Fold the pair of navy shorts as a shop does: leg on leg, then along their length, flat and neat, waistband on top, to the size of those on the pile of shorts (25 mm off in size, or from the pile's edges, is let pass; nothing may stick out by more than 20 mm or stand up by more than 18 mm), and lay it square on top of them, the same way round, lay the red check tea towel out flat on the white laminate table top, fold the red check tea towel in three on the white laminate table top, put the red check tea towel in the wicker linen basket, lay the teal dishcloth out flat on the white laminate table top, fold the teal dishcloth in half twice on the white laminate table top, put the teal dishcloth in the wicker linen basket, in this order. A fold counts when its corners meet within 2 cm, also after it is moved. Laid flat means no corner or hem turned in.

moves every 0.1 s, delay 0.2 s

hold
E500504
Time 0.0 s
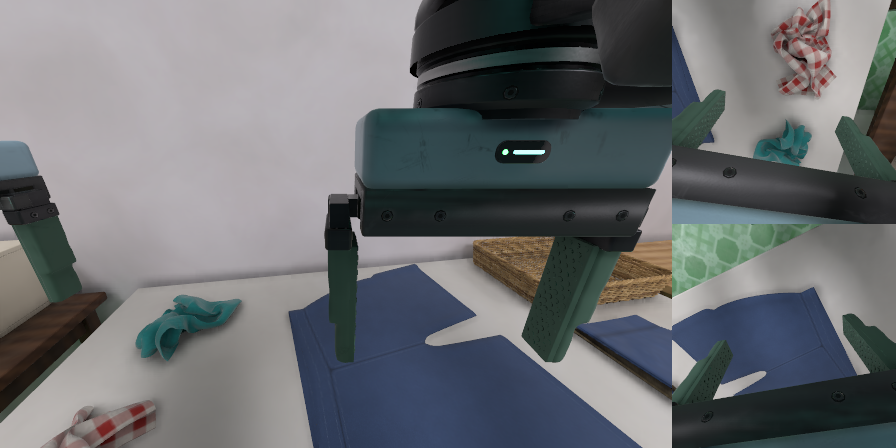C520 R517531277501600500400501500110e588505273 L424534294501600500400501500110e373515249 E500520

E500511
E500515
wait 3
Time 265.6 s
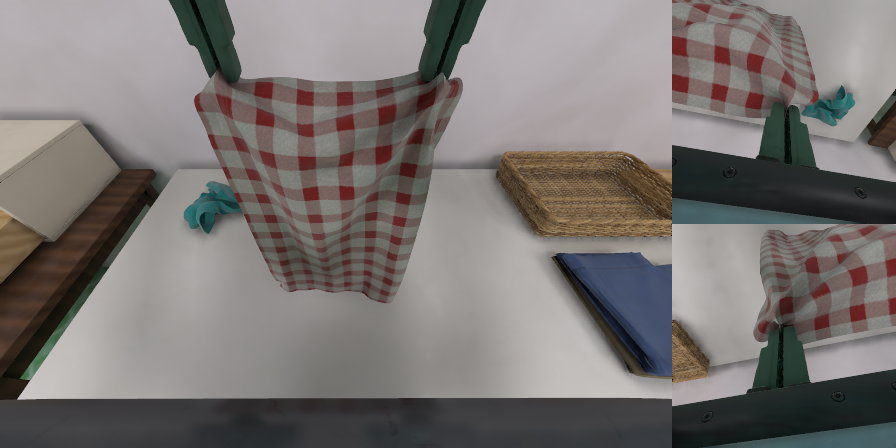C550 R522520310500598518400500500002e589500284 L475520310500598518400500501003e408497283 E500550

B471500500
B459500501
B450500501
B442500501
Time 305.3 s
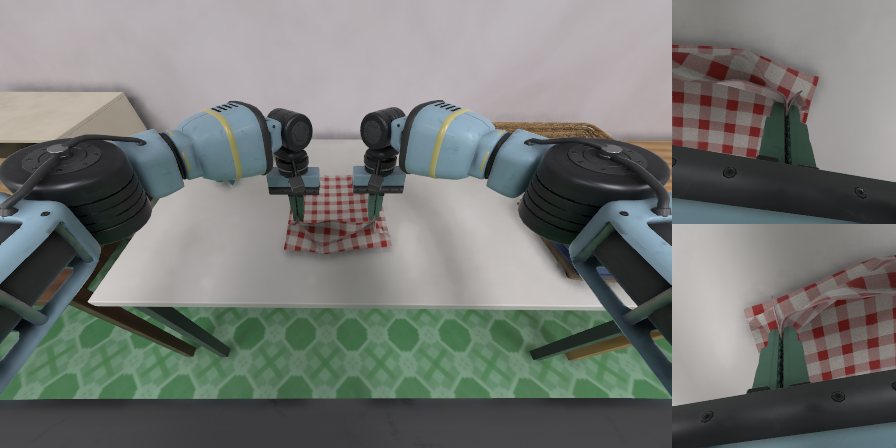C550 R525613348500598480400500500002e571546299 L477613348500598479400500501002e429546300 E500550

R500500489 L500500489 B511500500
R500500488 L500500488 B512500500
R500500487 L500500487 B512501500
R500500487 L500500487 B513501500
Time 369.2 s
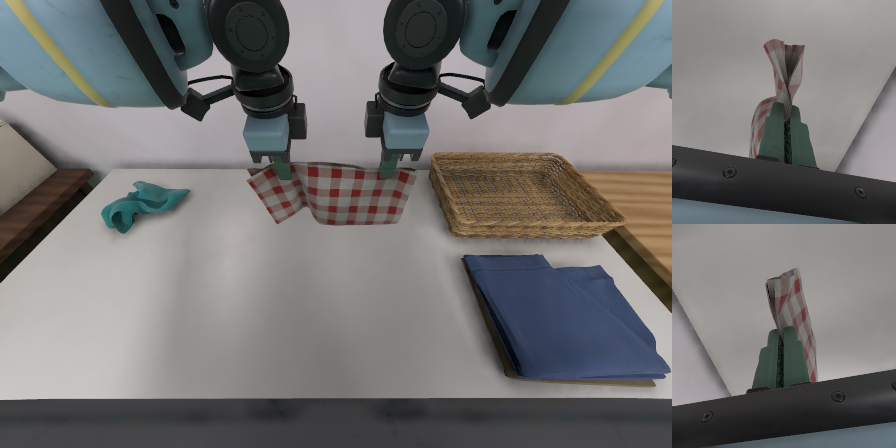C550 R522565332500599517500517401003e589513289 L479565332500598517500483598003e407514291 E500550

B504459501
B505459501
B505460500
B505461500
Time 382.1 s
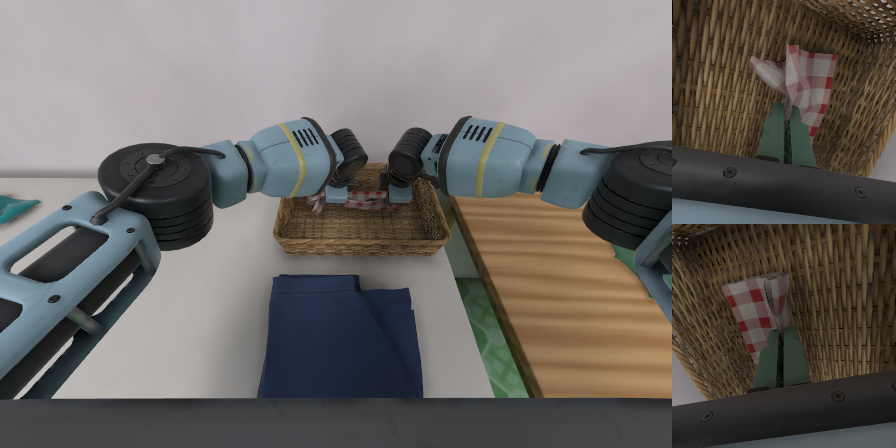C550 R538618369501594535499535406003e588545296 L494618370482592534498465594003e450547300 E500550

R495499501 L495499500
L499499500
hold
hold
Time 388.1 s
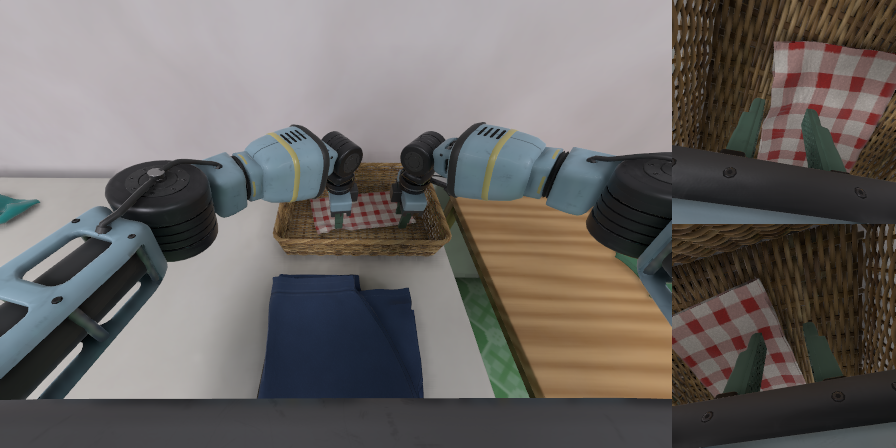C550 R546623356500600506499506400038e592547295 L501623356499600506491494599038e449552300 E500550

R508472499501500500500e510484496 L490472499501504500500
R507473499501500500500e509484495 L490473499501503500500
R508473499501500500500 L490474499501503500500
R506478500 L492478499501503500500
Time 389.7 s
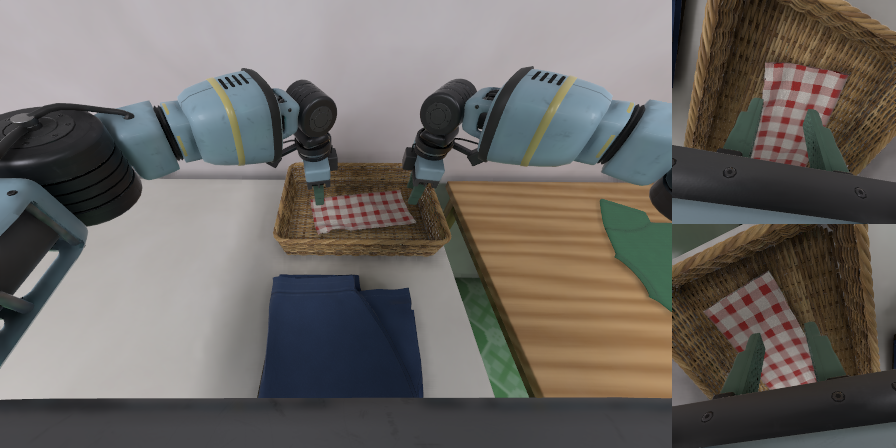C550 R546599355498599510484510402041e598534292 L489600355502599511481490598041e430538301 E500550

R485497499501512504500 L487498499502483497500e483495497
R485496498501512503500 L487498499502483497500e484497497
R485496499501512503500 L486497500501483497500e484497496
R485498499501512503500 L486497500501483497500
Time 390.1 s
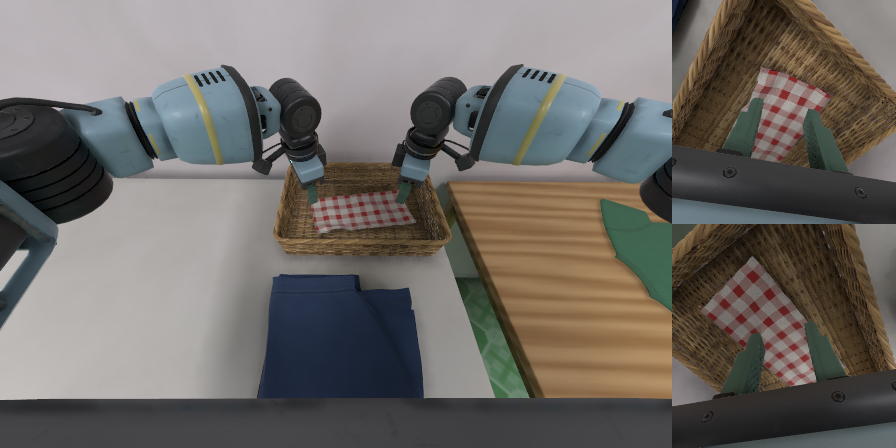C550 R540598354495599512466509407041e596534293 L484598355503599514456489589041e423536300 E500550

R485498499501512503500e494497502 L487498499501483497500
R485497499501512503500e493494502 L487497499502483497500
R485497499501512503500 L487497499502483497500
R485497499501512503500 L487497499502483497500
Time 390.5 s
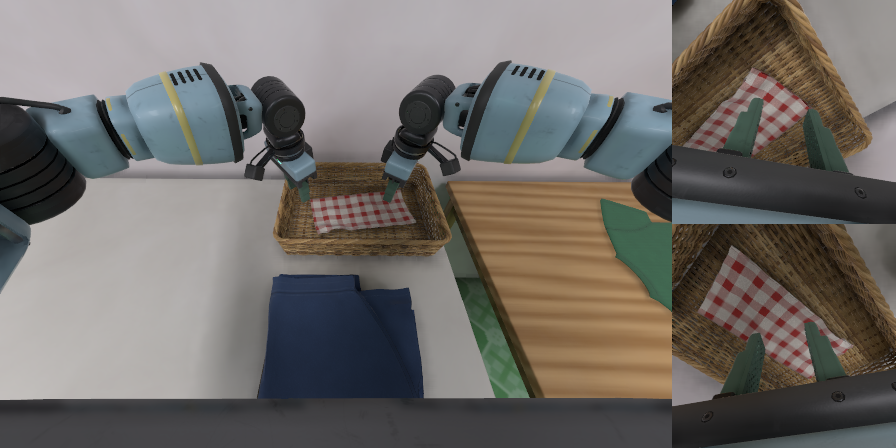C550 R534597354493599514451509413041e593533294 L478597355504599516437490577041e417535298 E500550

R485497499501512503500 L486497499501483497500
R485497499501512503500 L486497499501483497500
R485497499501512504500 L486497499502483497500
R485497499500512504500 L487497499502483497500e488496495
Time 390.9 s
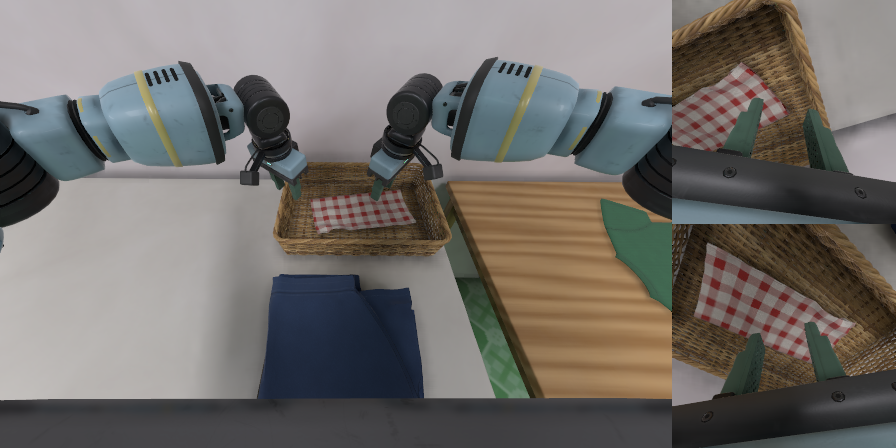C550 R527595353491598517434507426041e590532295 L472595354503598520417492555041e411534297 E500550

R486497499500512503500 L487497499501483497500e489496495
R486497500501512503500 L486497499501483497500e489497495
R485497500501512503500 L486498499502483497500e489498495
R485498499501512503500 L486498499502483497500e488498494
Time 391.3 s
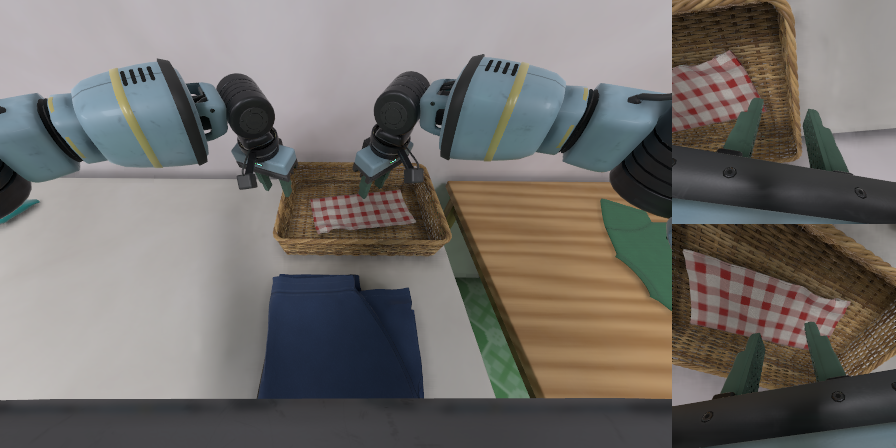C550 R521594353490598519422504437041e587531296 L467594354502597522406494535041e405533295 E500550

R486498499501512503500 L487497499501484497500
R489498499501510503500 L489497500501487497500
R492498499501507502500 L493499499501490498500
L496500500
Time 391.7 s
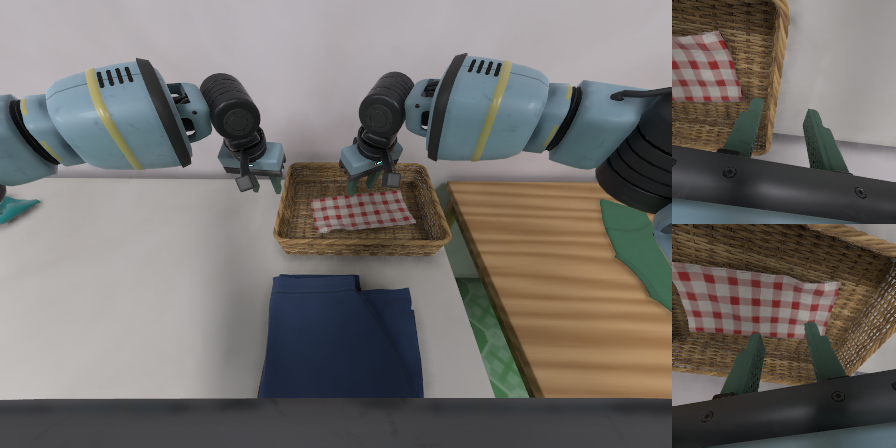C550 R514593353489597523411501454041e583531297 L460593354501597525400499508041e401532293 E500550

R498500500500501500500
L500500500
R500500500 L500500500500500500500
hold
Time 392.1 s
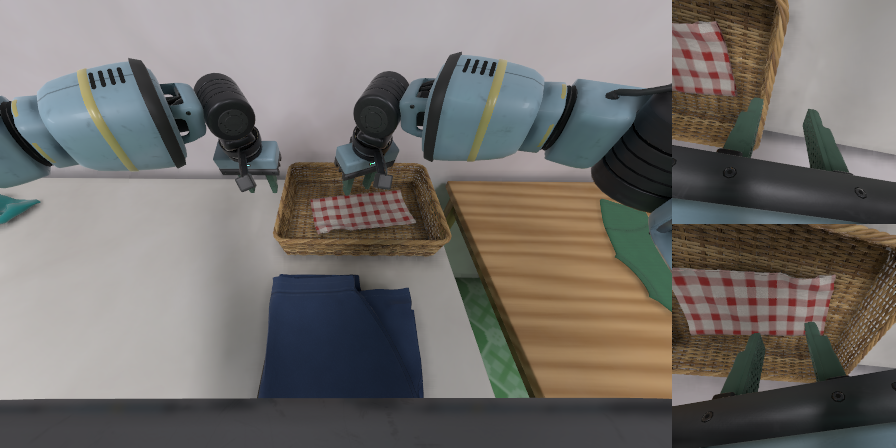C550 R512593353489597524409500459041e582530297 L459593354500597526400500501041e399533292 E500550

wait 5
B500501500
B500503500
R500499500 B500505500
B500506500
B499507500
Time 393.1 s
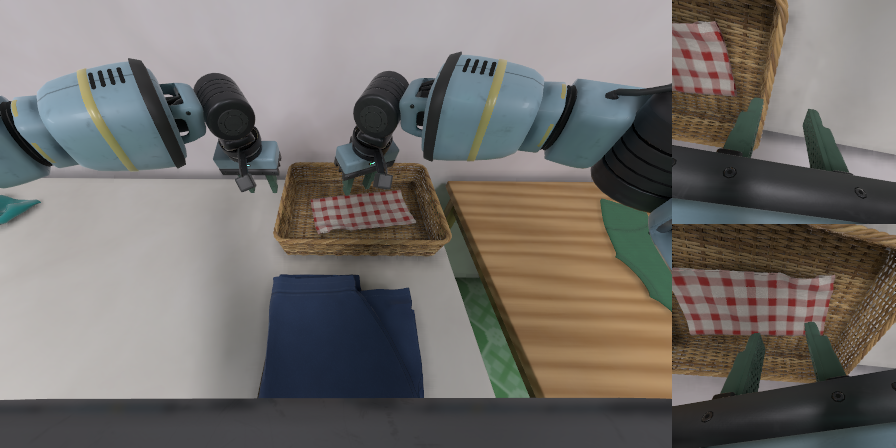C550 R512593353489597524409500459041e581530297 L459593354500597526400500501041e399533292 E500550

B499509500
B499510500
B500512500
L500500500 B500513500
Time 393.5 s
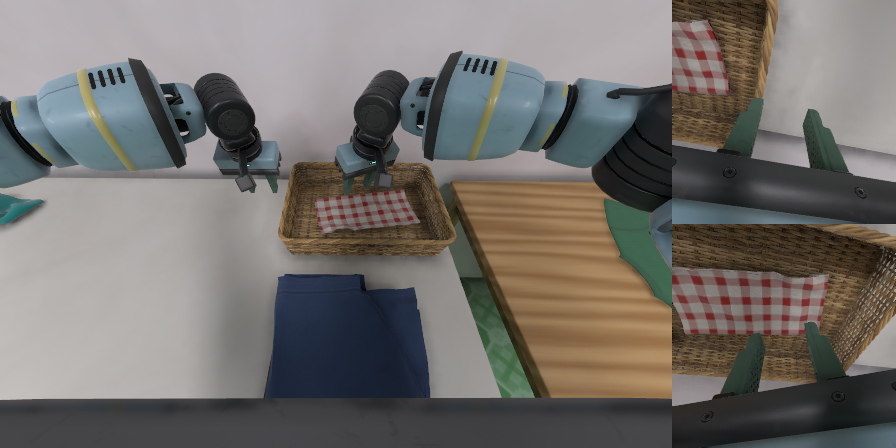C550 R512592353489597524409500459041e581530297 L459593354500597526400500501041e399533292 E500550

B499514500
B499516500
R500500499 B499517500
B499518500
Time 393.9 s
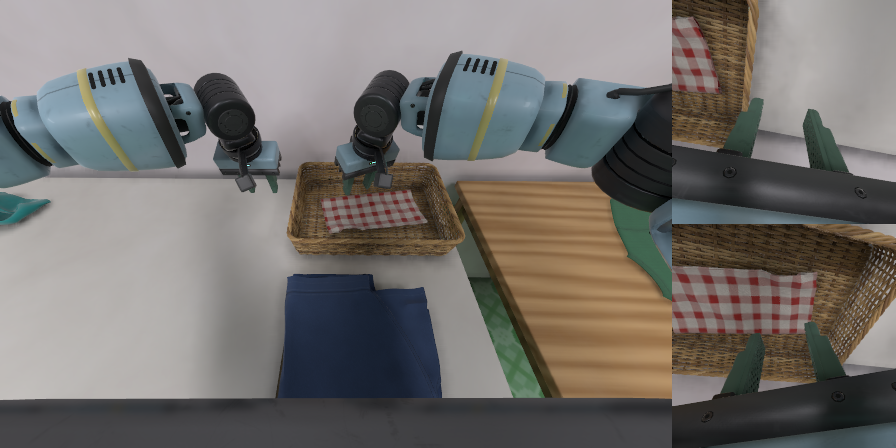C550 R513593353489597524409500459041e582530297 L459593353500597526400500501041e399533292 E500550

B499520500
B499522500
B499523500
B499523500
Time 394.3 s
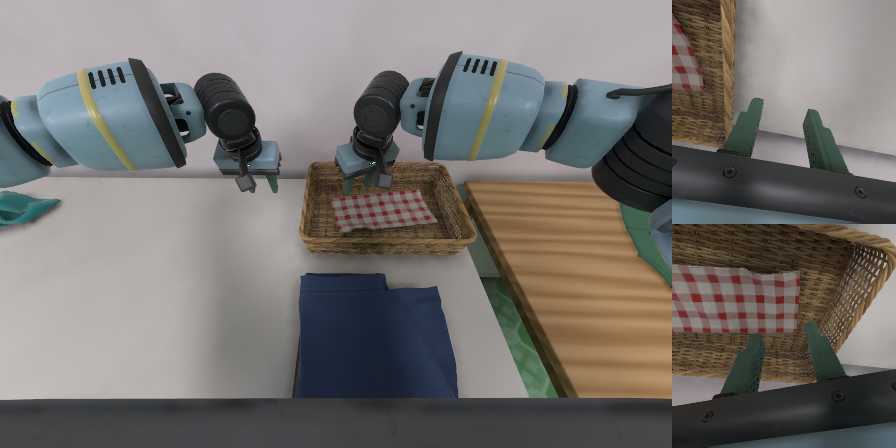C550 R513593353489597524409500459041e580530297 L459593353500597526400500501041e398533292 E500550

B498524500
B498526501
B499528501
B499529500
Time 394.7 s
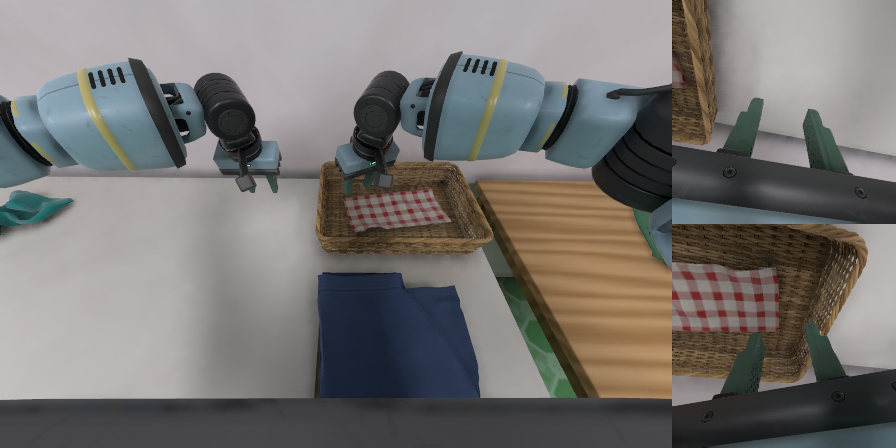C550 R513593353489597524409500459041e582530297 L459593353500597526400500501041e399533292 E500550

B498529500
B498530500
B498531500
B499532500
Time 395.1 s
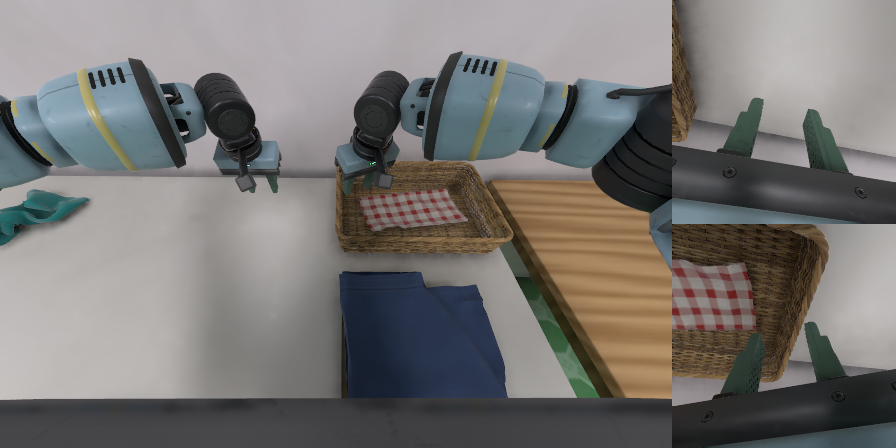C550 R513593353489597524409500459041e582530297 L459593353500597526400500501041e399532292 E500550

B499534500
B498534500
B498535500
B498536500
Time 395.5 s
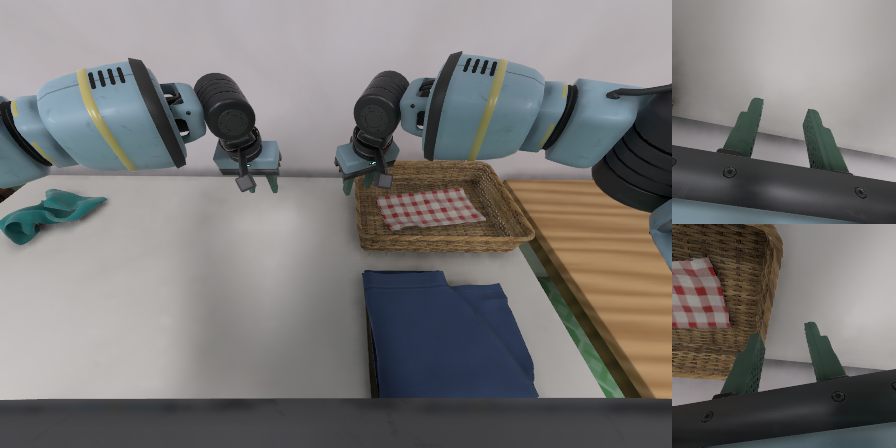C550 R513593353489597524409500459041e582530297 L459593353500597526400500501041e399533292 E500550

B498537500
B498537500
B498537500
B498538500
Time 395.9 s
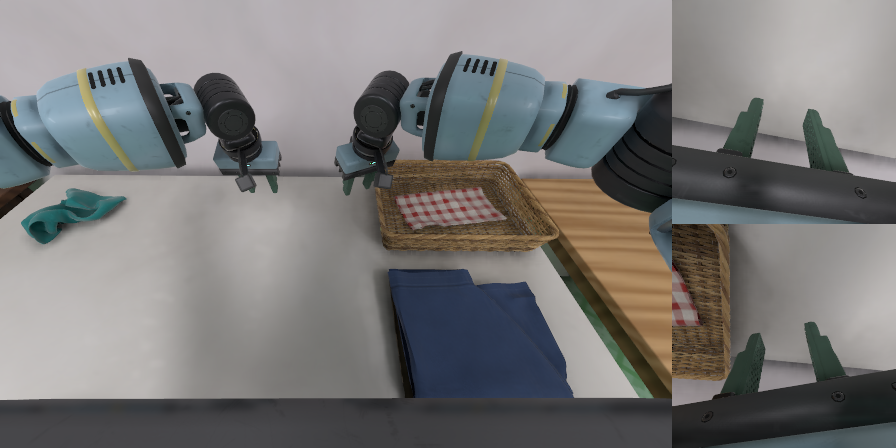C550 R513593353489597524409500459041e582530297 L459593353500597526400500501041e399533292 E500550

B498539501
B498540501
B498540500
B498540500
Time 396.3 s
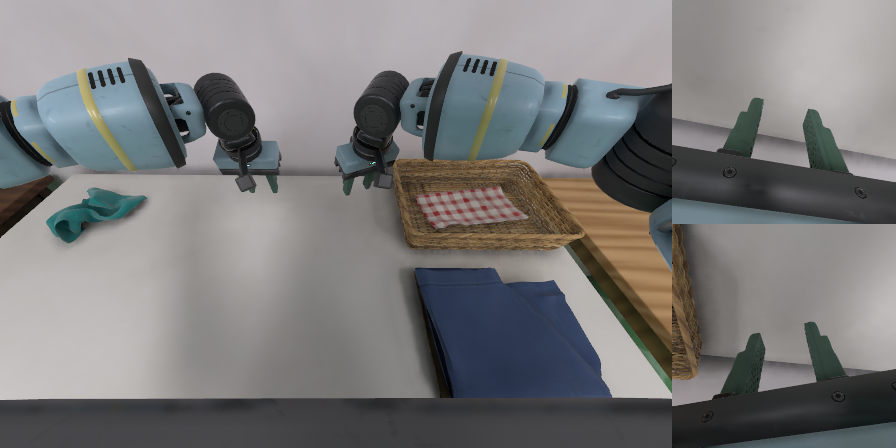C550 R513593353489597524409500459041e582530297 L459593353500597526400500501041e399533292 E500550

B498540500
B498541500
B497542500
B497541500
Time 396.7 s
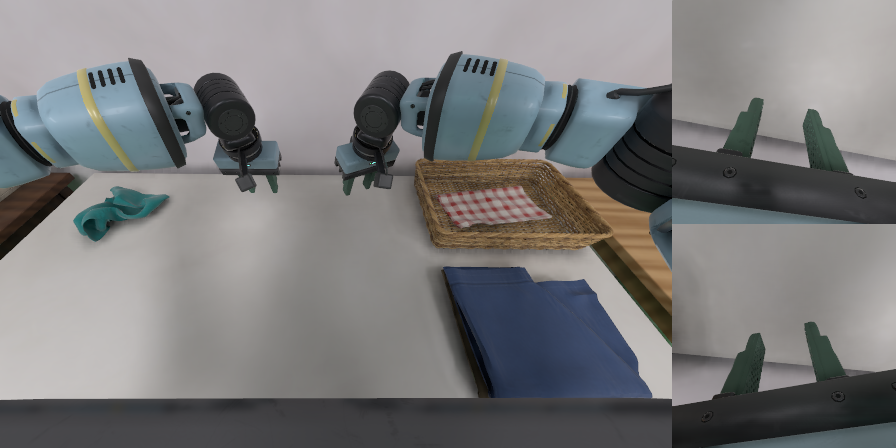C550 R513593353489597524409500459041e582530297 L459593353500597526400500501041e399533292 E500550

B498541500
B498541500
B498542500
B498542500
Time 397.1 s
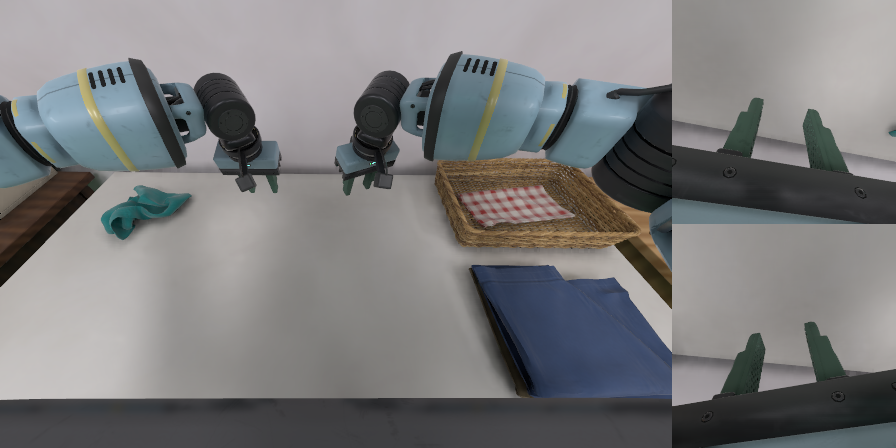C550 R513593353489597524409500459041e582530298 L459593354500597526400500501041e399533292 E500550

B498542501
B498541501
B498540500
B498540500
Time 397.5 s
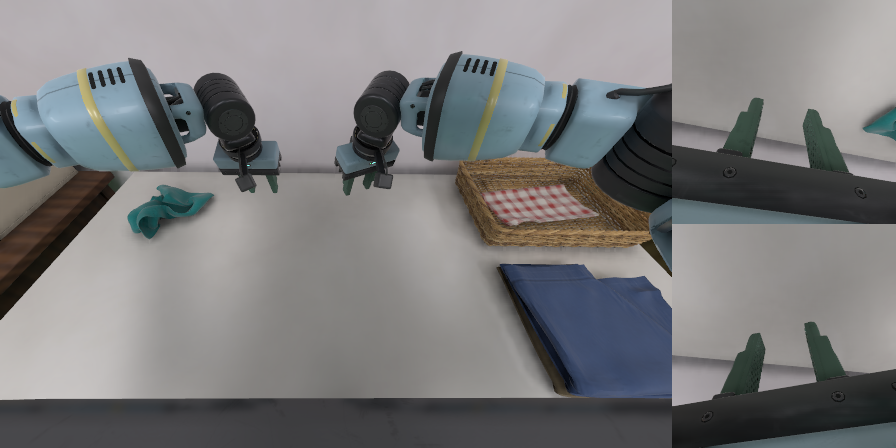C550 R513593353489597524409500459041e582530297 L459593353500597526400500501041e399533292 E500550

B498541500
B497541500
B497540500
B498539500
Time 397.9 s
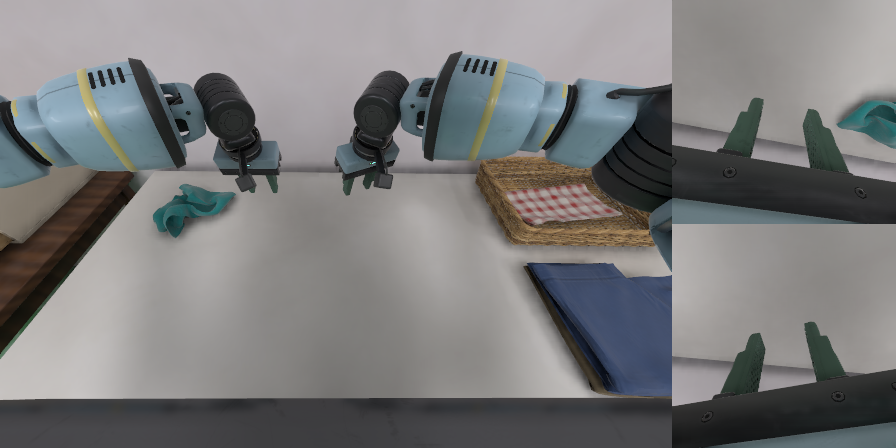C550 R513593353489597524409500459041e582530297 L459593353500597526400500501041e399533292 E500550

B498538500
B498538500
B498538500
B498537500
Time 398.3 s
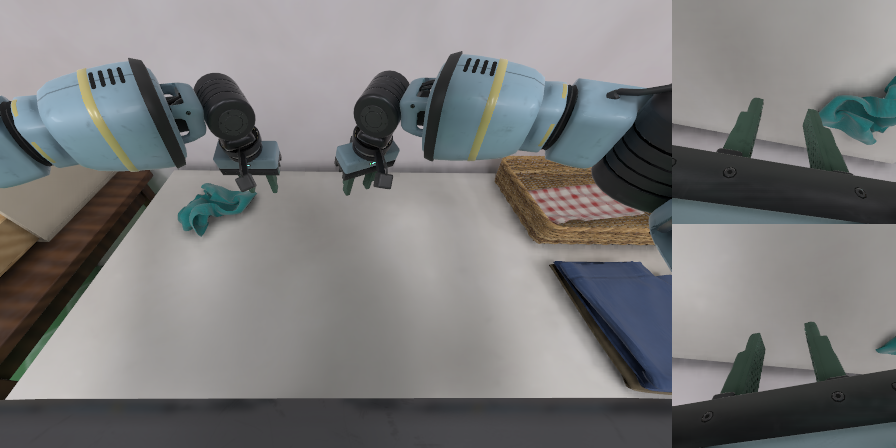C550 R513593353489597524409500459041e582530297 L459593353500597526400500501041e399533292 E500550

B498536501
B498535501
B498535500
B499534500
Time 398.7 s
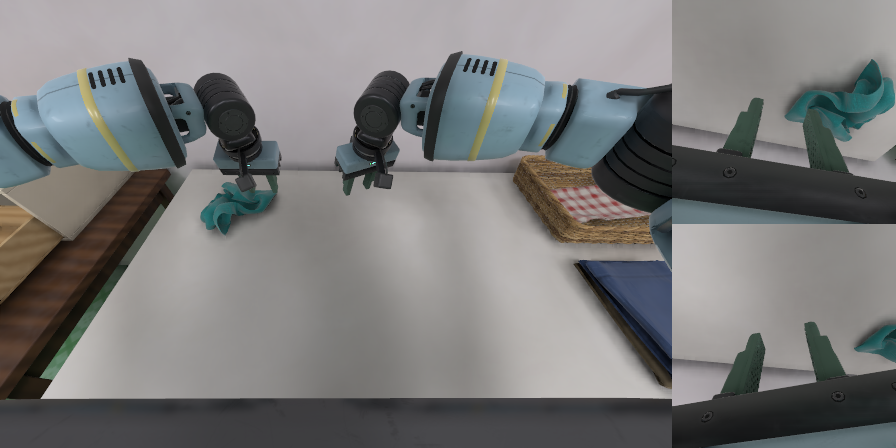C550 R513593353489597524409500459041e582530297 L459593353500597526400500501041e399533292 E500550

B499533500
B498532500
B498531500
B498530500
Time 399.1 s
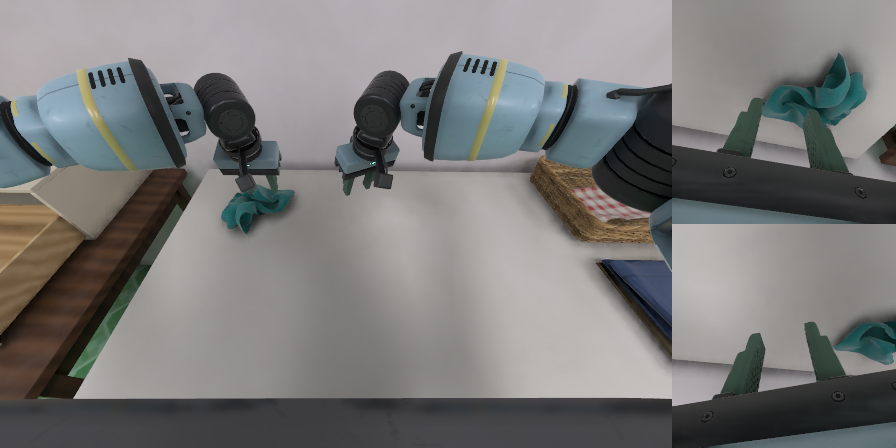C550 R513593353489597524409500459041e582530297 L459593353500597526400500501041e399533292 E500550

B499529500
B499528500
B499527500
B498526500
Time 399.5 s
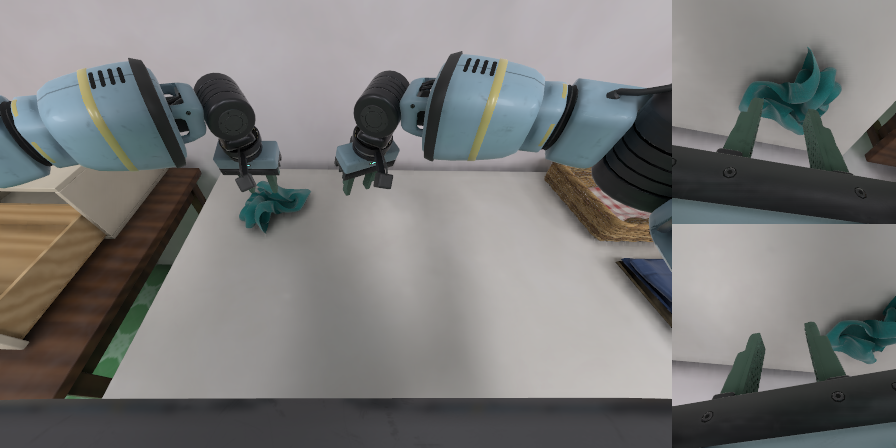C550 R513593353489597524409500459041e580530297 L459593353500597526400500501041e397533292 E500550

B498524500
B499523500
B499522500
B499521500
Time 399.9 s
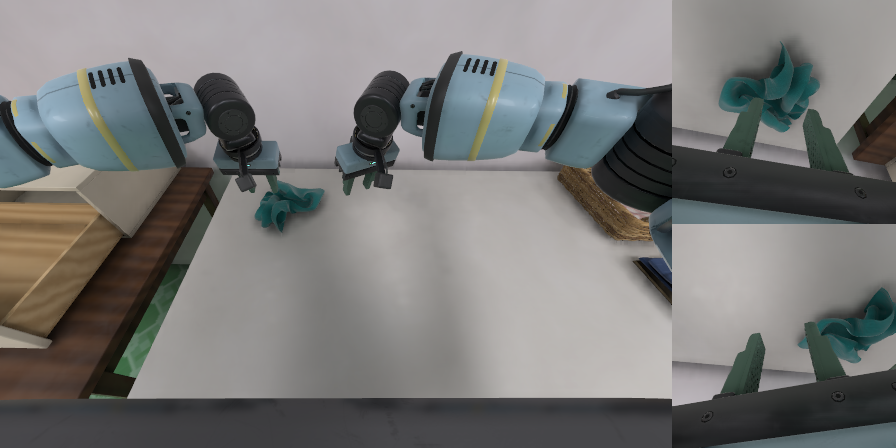C550 R513593353489597524409500459041e582530297 L459593353500597526400500501041e399533292 E500550

B499520500
B499518500
B499517501
B499515501
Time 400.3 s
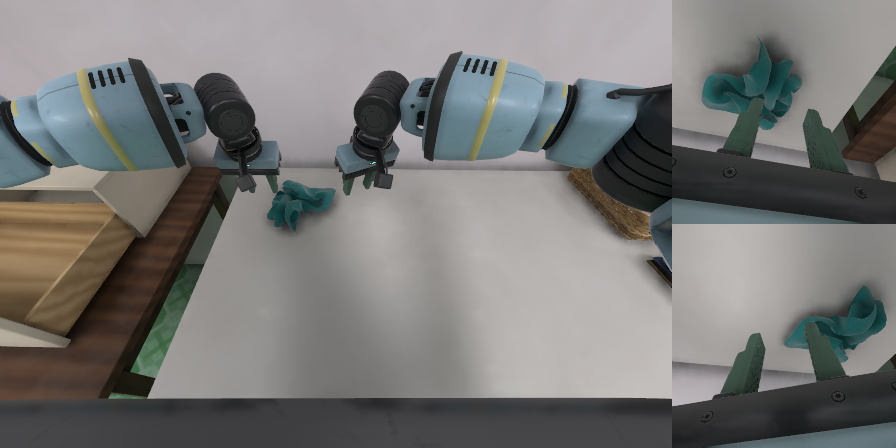C550 R513593353489597524409500459041e581530297 L459593353500597526400500501041e398533292 E500550

B499514500
B499513500
B500511500
B500509500
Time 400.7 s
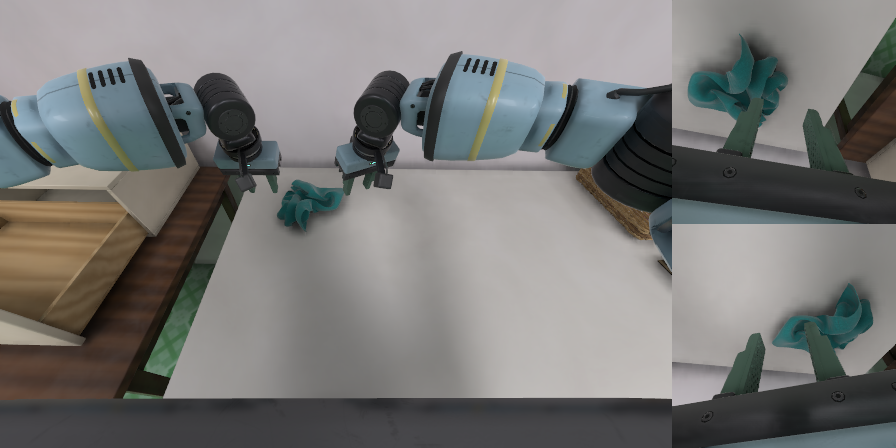C550 R513593353489597524409500459041e582530297 L459593353500597526400500501041e399533292 E500550

B500508500
B499507500
B499506500
B500504500
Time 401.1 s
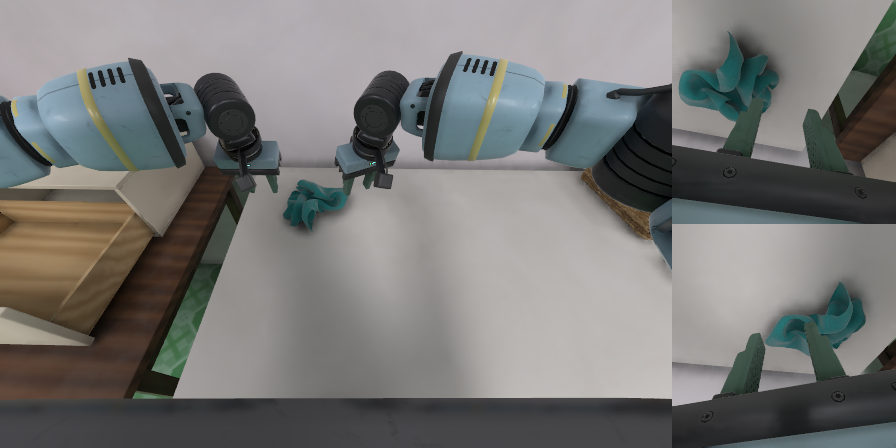C550 R513593353489597524409500459041e582530297 L459593353500597526400500501041e399533292 E500550

B500502500
hold
hold
hold
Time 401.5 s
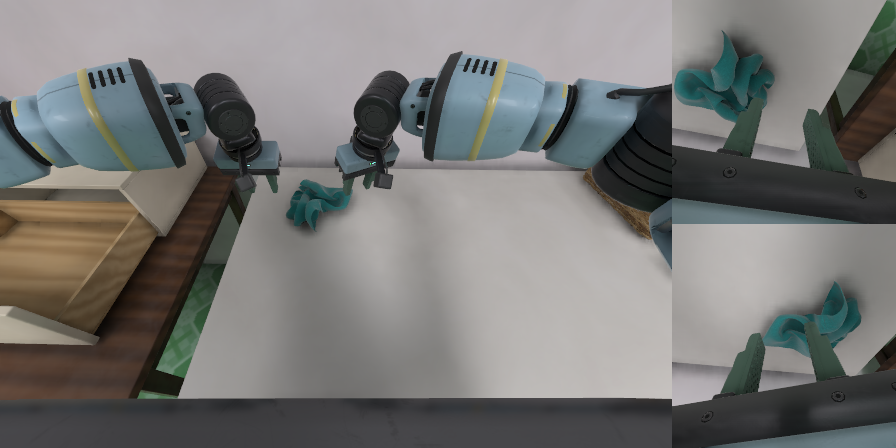C550 R513593353489597524409500459041e582530297 L459593353500597526400500501041e399533292 E500550

hold
hold
L506505498503499500500
L513510495506499500500
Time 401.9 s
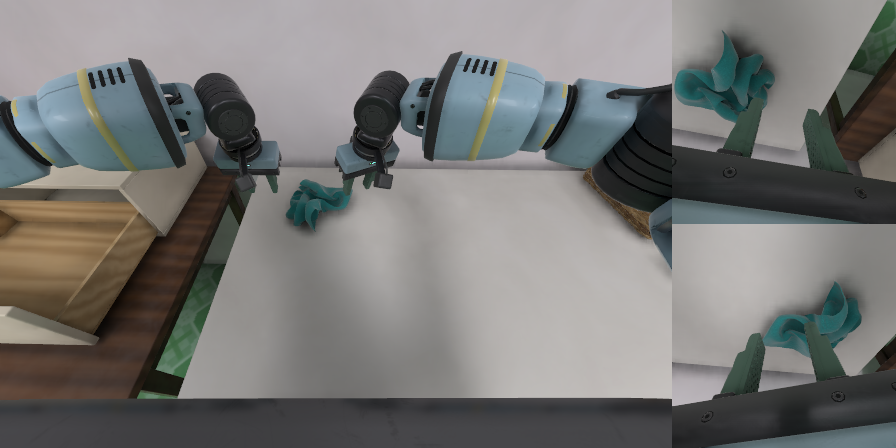C550 R513593353489597524409500459041e582530297 L459593353500597526400500501041e399533292 E500550

L520516492509498501500
L524520490512497501500
L527522489513497500500
L528522489513497500500
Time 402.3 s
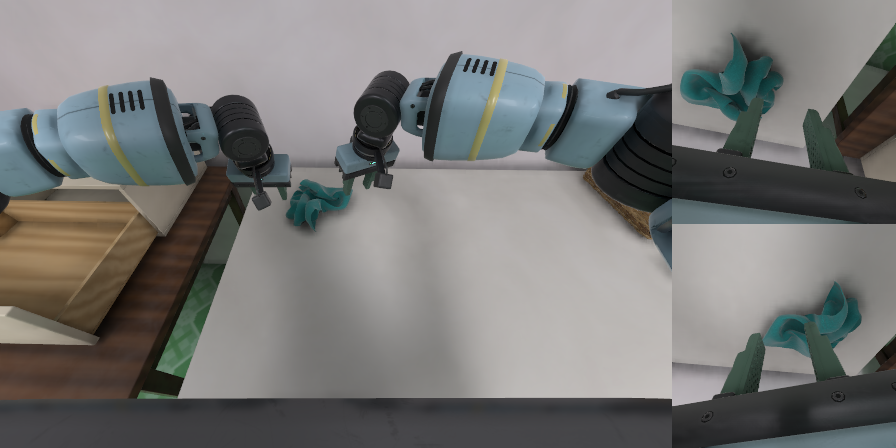C550 R513593353489597524409500459041e582530297 L464597352499594533400500499041e400534293 E500550

L527522489513497501500e520512509
L527521489514497501500e523513509
L525520491514497501500e526516509
L521521494514496501500e524520507
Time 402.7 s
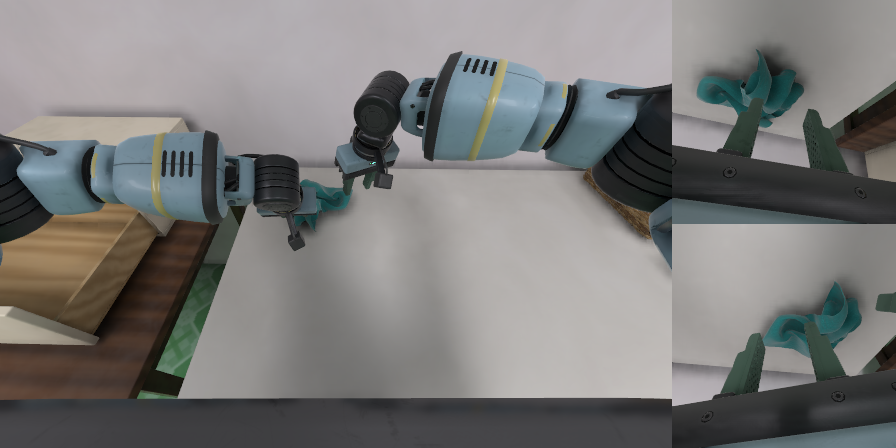C550 R513593353489597524409500459041e582530297 L475606347496586551400499494041e407539296 E500550

L512526503513497501500e521522505
L505529511511498501500e516523502
L500526513508498501500e512520501
L499518511507498500500e508514500
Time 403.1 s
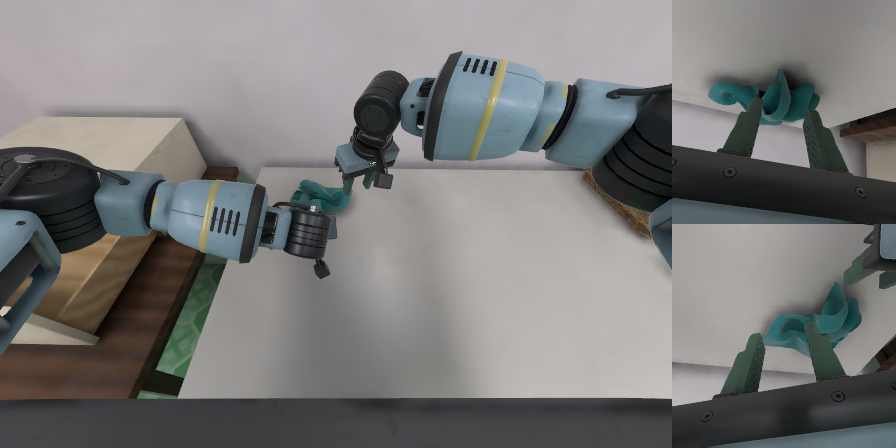C550 R513593353489597524409500459041e582530297 L484618345492573568401500489041e417547299 E500550

L499510505
hold
hold
hold
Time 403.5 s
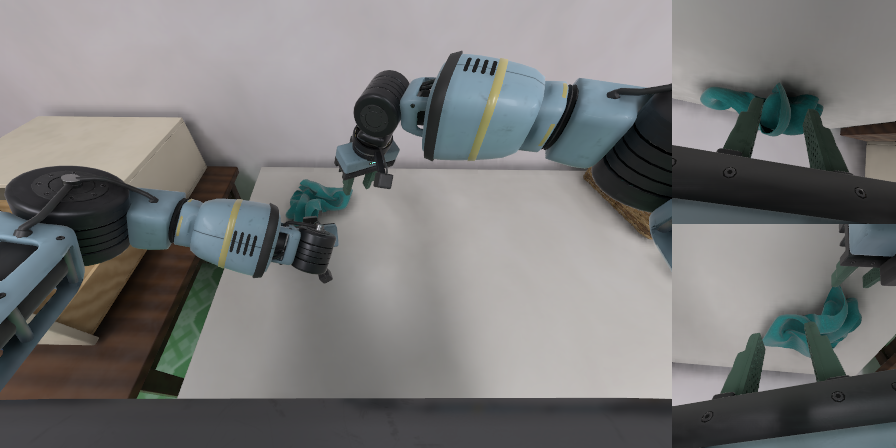C550 R513592353489597524409500459041e582530297 L484625349490567574401500486041e421554299 E500550

L500503503
L499505505
L499508508
L499511510499500500500
L499512511
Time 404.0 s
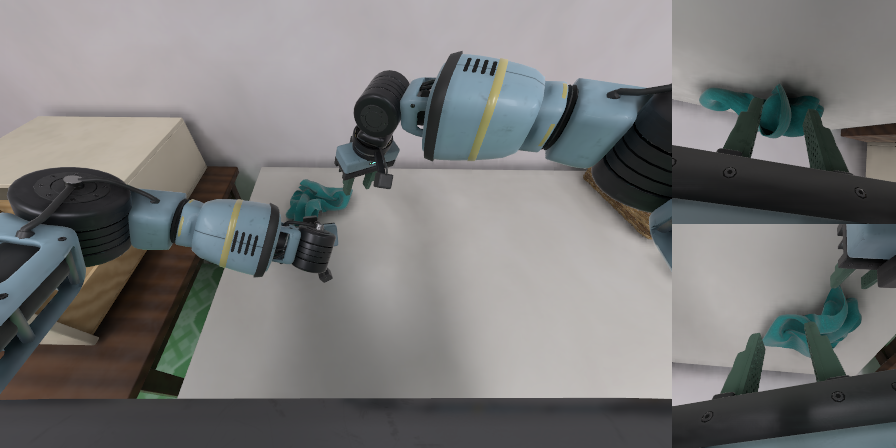C550 R513593353489597524409500459041e582530297 L484626350490567573401500486041e421555299 E500550

L499511510
L500509508
L500506506499500500500
L500502504
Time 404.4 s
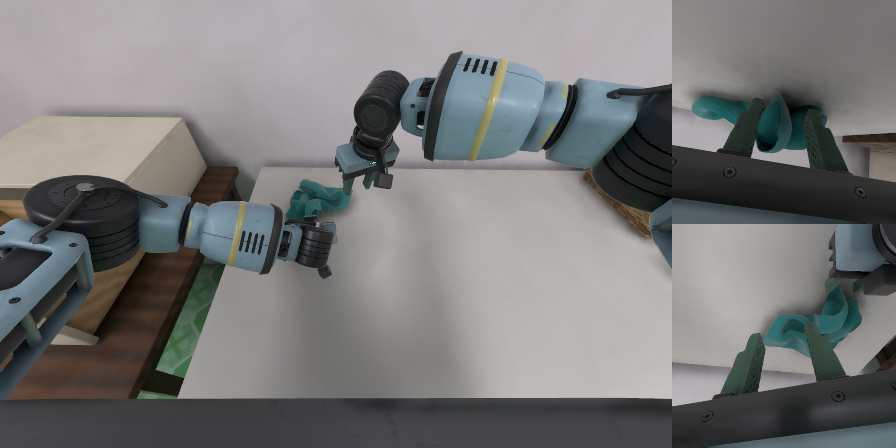C550 R513593353489597524409500459041e582530297 L483630354490568573401500486041e423557299 E500550

L500501501
hold
hold
L500500500500500500491
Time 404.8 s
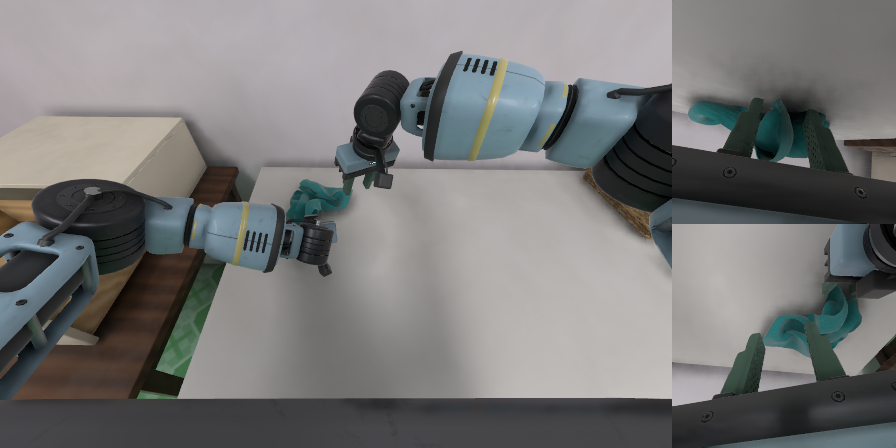C550 R513592353489597524409500459041e582530297 L483632356490568572401500486041e423559298 E500550

hold
L500500500500500500491
L500499500500500500491
L500499500500500500492
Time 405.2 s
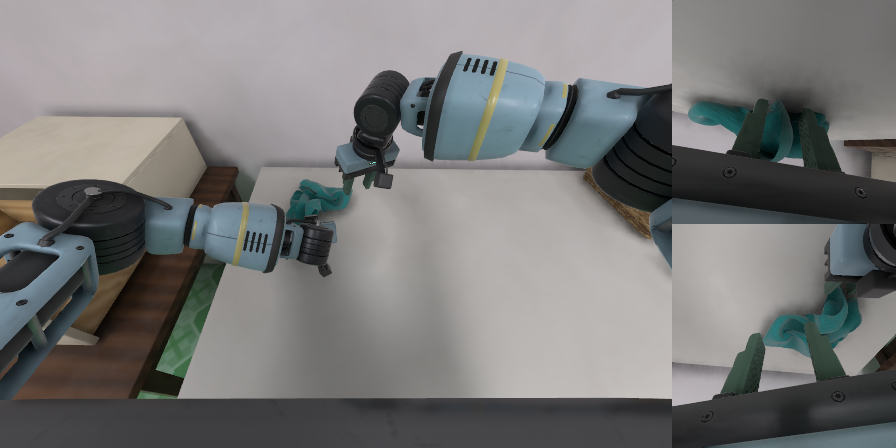C550 R513592353489597524409500459041e582530297 L483632356490568572401500486032e423559298 E500550

L500500500500500500492
L500500500500500500492
L500500500500500500493
L500500500500500500495
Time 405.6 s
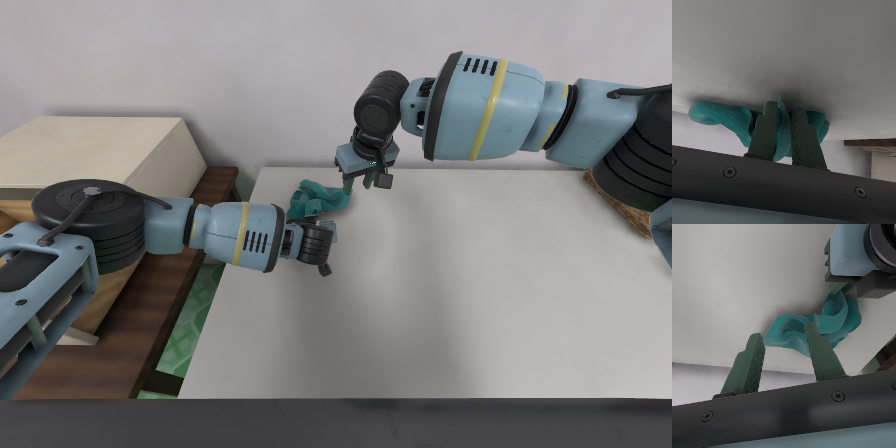C550 R513592353489597524409500459041e582530297 L483632356490568572401500486015e423559298 E500550

L500500500500500500497
hold
hold
L500500500500500500497
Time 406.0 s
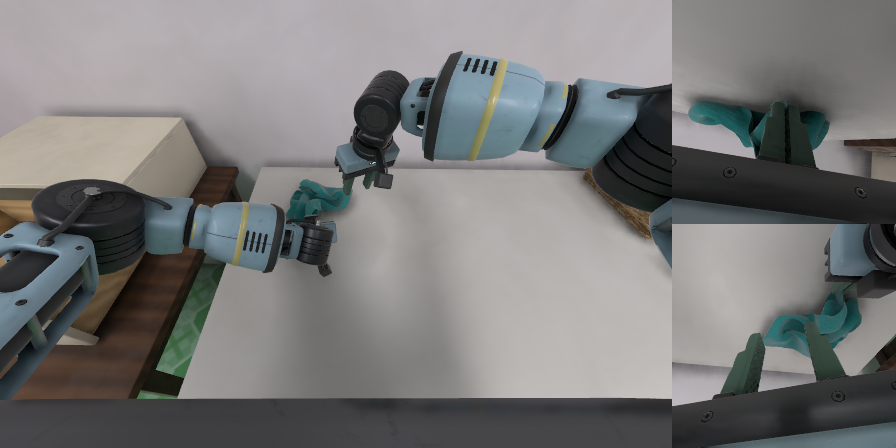C550 R513593353489597524409500459041e582530297 L483632356490568572401500486002e423559298 E500550

hold
hold
R507500498502497501500 L501495499498502500500e498492501
R516500496504494503500 L503488498496505500500e495486502
R526500495506491504500 L506480497494508500500e492481502
